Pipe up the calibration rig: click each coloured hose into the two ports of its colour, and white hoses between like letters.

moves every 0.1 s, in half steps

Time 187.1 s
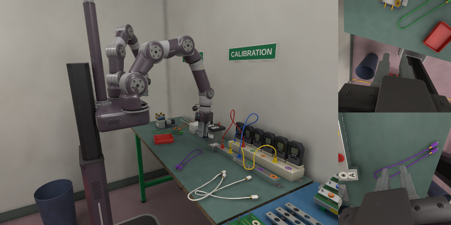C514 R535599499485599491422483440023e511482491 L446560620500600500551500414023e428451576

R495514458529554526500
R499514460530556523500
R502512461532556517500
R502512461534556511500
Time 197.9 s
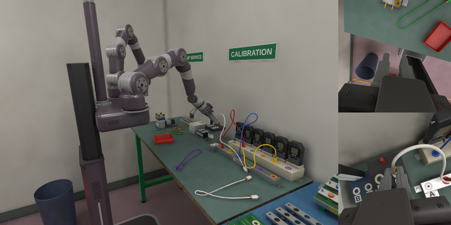C514 R566596555565575516525500403012e505493519 L446560620500600500551500414023e428451576

R502516494496498492500
R502518494498500493500
R499514496
hold
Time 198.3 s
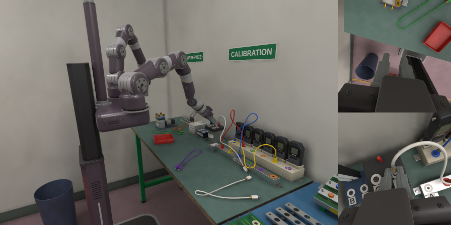C514 R567600554567573515525497403012e505497520 L446560620500600500551500414023e428451576

hold
hold
hold
hold
R501502498
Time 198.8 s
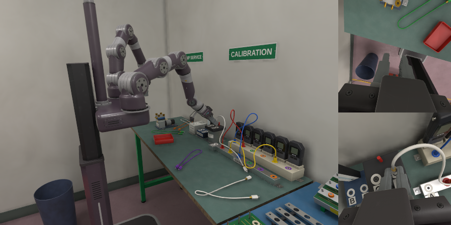C514 R567600554567573515525497403012e505497520 L446560620500600500551500414023e428451576

R501504498
R499508497
R499510497
R497512495499500502500
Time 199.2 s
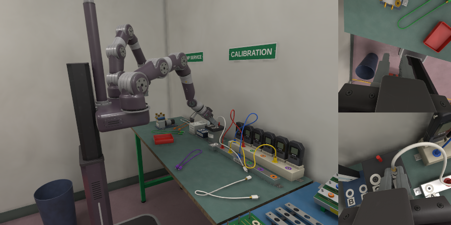C514 R567601555567572515525497403012e505499520 L446560620500600500551500414023e428451576

R497518495498500506500
R498524493
R498526493496500505500
R498532493496500507500
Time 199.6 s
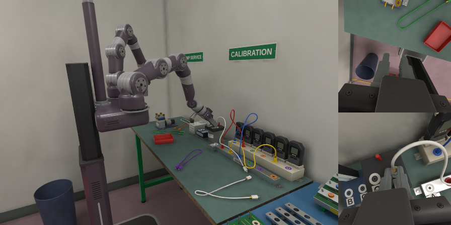C514 R567603555567573515525497403012e506501521 L446560620500600500551500414023e428451577

R497530491
R497530491
R497528491
R498520493498498508500
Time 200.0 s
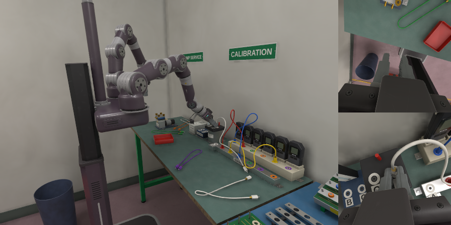C514 R567603555567572515525497403012e506501521 L445560620500600500551500414023e428451577

R499510496499498504500
R499502496499500502500
R501496498500500500500
R501494498501500498500
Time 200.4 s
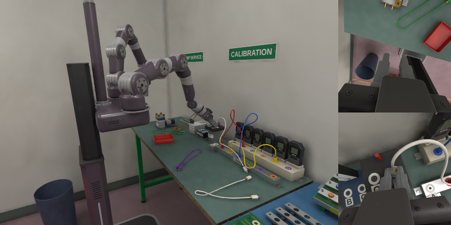C514 R567603555567573515525497403012e505500521 L446561620500600499551500414023e428451577

hold
hold
hold
R501494498501500498511
hold
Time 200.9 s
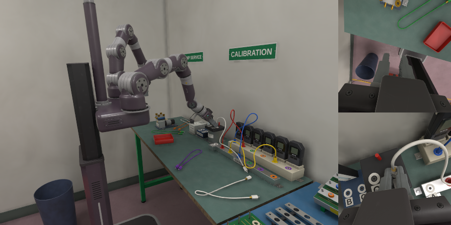C514 R567603555567573515525497403014e505500521 L446560620500600500551500414023e428451576

hold
hold
hold
hold
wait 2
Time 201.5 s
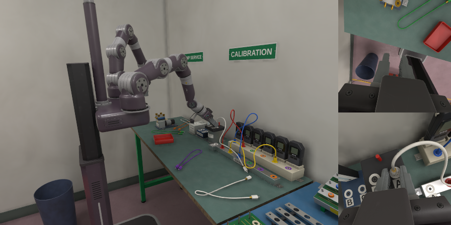C514 R567603555568572515525497403023e505500521 L446560620500600500551500414023e428451576

hold
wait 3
R485486493
R466466489
R449444488503490509500
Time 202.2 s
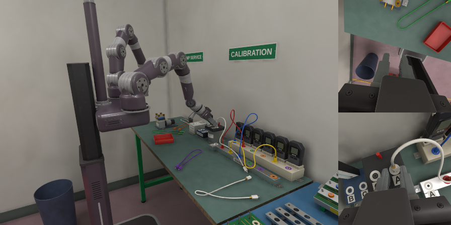C514 R564600554568572515525497403023e503496520 L446560620500600500551500414023e428451576

R439428488507474523500
R439438474506464532500
R445464450505460535500
R446486426500462538500
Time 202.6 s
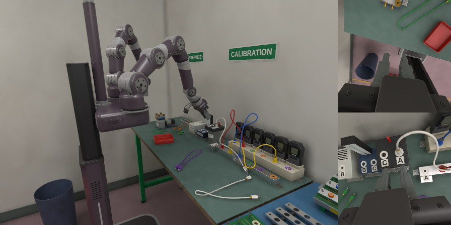C514 R551587549547582533547509412023e502478509 L446560620500600499551500414023e428451576

R443500404491464539500e411556342
R439506390483472539500e413550362 Le500498500
R432516343464482539500e424532378 Le500500500
R416530281443496540500e440508394 Le500504500
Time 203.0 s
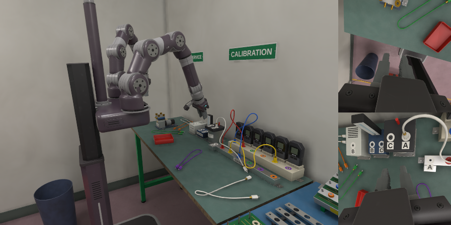C514 R544585545525586545559523423023e500476497 L446560620500600500551500414023e428451577

R413544234422514538500e455490412 Le500504500
R423546222419526530500
R442538258429526517500
R457522336455518508500
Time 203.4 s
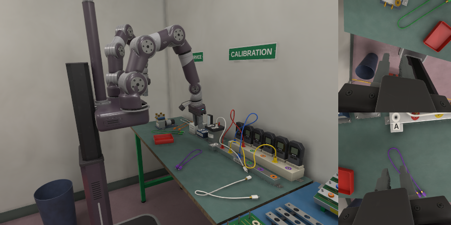C514 R532590510511599513550506413023e503469490 L446560620500600500551500414023e428451576

R473512428e445524457
Re423540458
Re418542456
Re414540455
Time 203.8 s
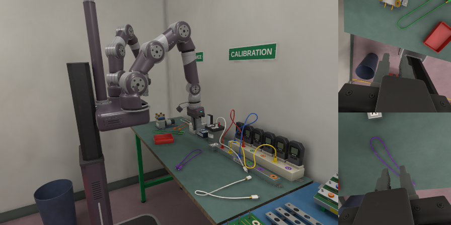C514 R529591502509599506547501412023e507467490 L446560620500600500551500414023e428451576

Re414540455
Re412540454
Re412538454
R499498497500500500500
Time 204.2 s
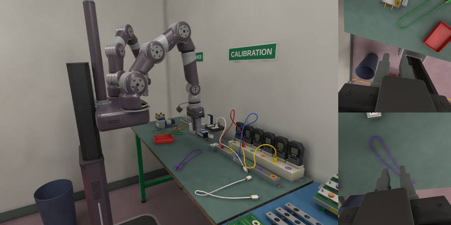C514 R529592502509599506547501412023e507467490 L446560620500600500551500414023e428451576

hold
R498498499
R499500502502500501500
hold
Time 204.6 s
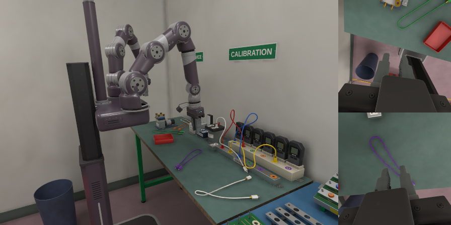C514 R529592502509599506547501412023e507467490 L446560620500600500551500414023e428451576

hold
hold
Re502500501
hold
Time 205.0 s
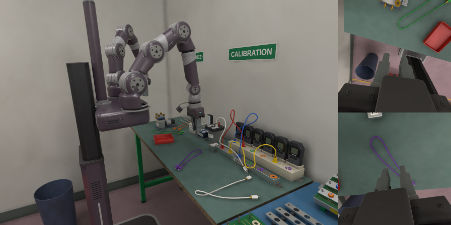C514 R529592502508599506547502412023e507467490 L446560620500600500551500414023e428451576

Re506498502 Le500502500
hold
hold
R510508489497496495500
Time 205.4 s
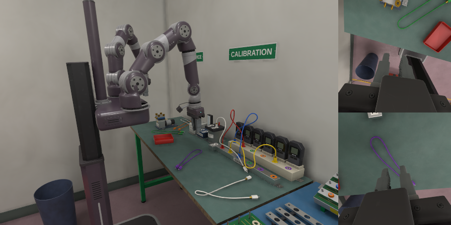C514 R529592502508599506547502412023e508467490 L446560620500600500551500414023e428451576

R522514478492492491500
R528516471488490492500
R541524459477484488500e521526507 Le500500500
R562534445465474478500e520546509
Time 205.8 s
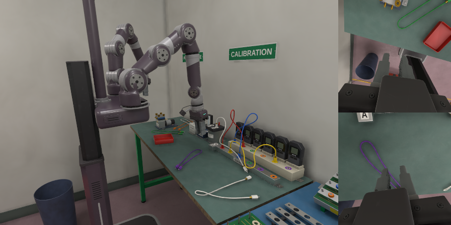C514 R536596497515599499553491416023e513471491 L446560620500600500551500414023e428450577

R572542429455464471500
R575534432456462469500
R575538438456462467500
R574540440454462466500
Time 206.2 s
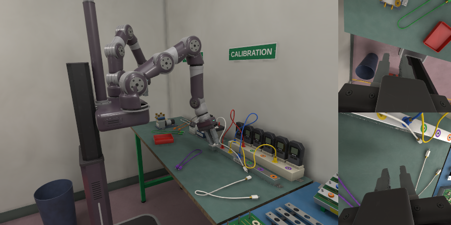C514 R551605482539589476567455442023e520485493 L446560620500600500551500414023e427452576

R578542441456462467500
R578546441459464470500
R569546449468474475500
R550540464482486484500
